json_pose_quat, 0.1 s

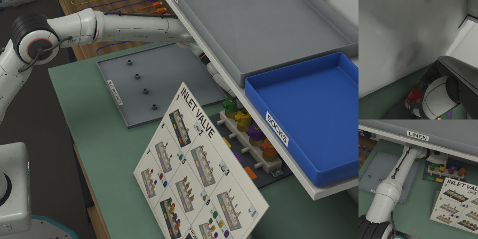R 853 8 62, 27 -9 -96, 55 -80 23, 17, tips 21 40 176, 22 93 178, 9 64 89, -14 61 79, -31 59 72. Base. Camera 407 -1131 1130, 14 72 -68, 98 -22 -3
{"arm": {"position": [0.853, 0.008, 0.062], "rotation": [0.085, 0.942, 0.303, 0.118], "gripper": 0.017, "thumb": [0.021, 0.040, 0.176], "index": [0.022, 0.093, 0.178], "middle": [0.009, 0.064, 0.089], "ring": [-0.014, 0.061, 0.079], "little": [-0.031, 0.059, 0.072]}, "base": [0.000, 0.000, 0.000]}

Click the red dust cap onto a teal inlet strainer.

{"arm": {"position": [0.852, 0.009, 0.065], "rotation": [0.087, 0.940, 0.307, 0.122], "gripper": 0.022, "thumb": [0.021, 0.035, 0.176], "index": [0.022, 0.096, 0.178], "middle": [0.009, 0.063, 0.090], "ring": [-0.015, 0.061, 0.079], "little": [-0.030, 0.059, 0.072]}}
